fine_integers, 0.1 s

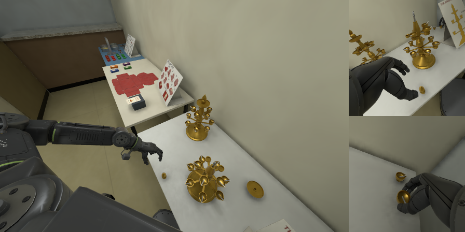R 215 -583 766, 22 14 -97, 53 -85 0, 31, tips 13 15 104, 20 58 106, 6 58 105, -8 34 51, -17 33 47. L 323 197 933, -26 -22 -94, -64 77 0, 50, tips 13 -8 105, 20 -70 105, 5 -71 105, -8 -34 55, -18 -33 50. Base. Camera 128 25 1492, 66 22 -72, 32 -95 0
21548,-58272,76553,-29231,-8472,-3891,3051,1269,1520,10444,2045,5834,10556,577,5827,10524,-825,3402,5136,-1743,3269,4662,32322,19737,93317,9601,-26392,1704,4996,1295,-802,10472,2025,-7024,10534,535,-7094,10546,-800,-3423,5530,-1763,-3295,4991,0,0,0

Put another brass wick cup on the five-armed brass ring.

23044,-57030,77610,-28231,-11158,-3897,1584,1369,2491,10359,1946,5409,10460,555,5401,10446,-826,3404,4968,-1731,3265,4553,32359,19752,93304,9596,-26388,1725,5006,1306,-811,10474,2025,-7040,10534,535,-7109,10548,-802,-3422,5535,-1746,-3305,4994,6,-3,3
